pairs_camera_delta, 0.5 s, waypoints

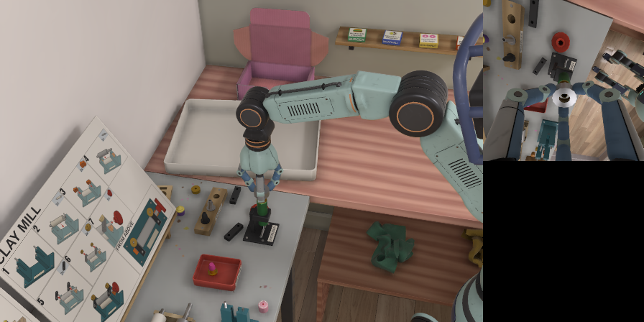R 48 72 1484, 6 75 66, 86 29 -41, 30, tips 0 -21 145, 21 13 145, -21 12 146. Base. Camera 1196, -7 -75 -66

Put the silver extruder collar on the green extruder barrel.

position x=+1 y=+21 z=+18 rotation rx=-0.1 ry=-0.4 rz=-0.4 grip=-15 thumb thumb_x=+0 thumb_y=+30 thumb_z=-18 index index_x=-37 index_y=-21 index_z=-29 middle middle_x=+37 middle_y=-23 middle_z=-30 | base forward=+0 left=+0 turn_left=+0.0
